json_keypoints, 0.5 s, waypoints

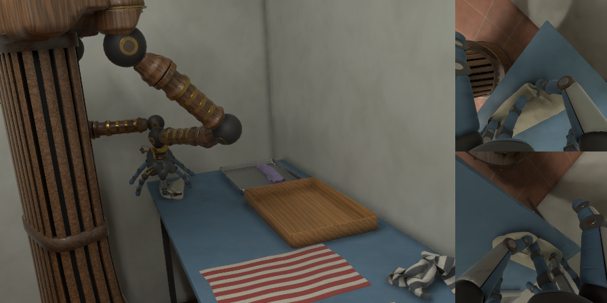R 401 197 39, 16 30 -94, 44 83 34, 0, tips 0 -11 182, 116 0 177, 1 6 182, -116 0 177. L 470 323 31, 0 0 -100, 46 89 0, 33, tips 0 27 179, 146 0 158, 0 -26 178, -145 0 158. Base. Camera -579 -1548 725, 59 76 -26, 77 -63 -8
{"right": {"points": [381.9, 160.8, 151.3, 396.7, 189.0, 35.2, 405.5, 205.6, 42.0], "thumb": [0.0, -11.0, 181.9], "index": [115.7, 0.1, 176.9], "middle": [0.7, 6.4, 182.3], "ring": [-115.7, 0.0, 177.3]}, "left": {"points": [470.2, 322.8, 151.1, 482.5, 346.5, 31.1, 457.7, 299.1, 31.1], "thumb": [0.0, 26.9, 178.9], "index": [145.7, -0.2, 157.5], "middle": [0.2, -26.2, 178.4], "ring": [-145.1, 0.2, 158.4]}, "base": [0.0, 0.0, 0.000]}

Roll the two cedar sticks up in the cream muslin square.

{"right": {"points": [383.2, 161.7, 151.2, 397.3, 188.4, 34.6, 406.4, 205.8, 41.5], "thumb": [0.0, 16.9, 163.6], "index": [115.6, 0.1, 177.0], "middle": [0.3, -30.8, 157.5], "ring": [-115.6, 0.0, 177.4]}, "left": {"points": [469.4, 322.6, 149.5, 480.1, 342.8, 29.4, 458.8, 302.3, 29.5], "thumb": [0.0, 21.9, 178.9], "index": [146.0, -0.2, 157.3], "middle": [0.2, -22.2, 178.4], "ring": [-146.4, 0.2, 157.8]}, "base": [-0.3, -0.1, 0.001]}
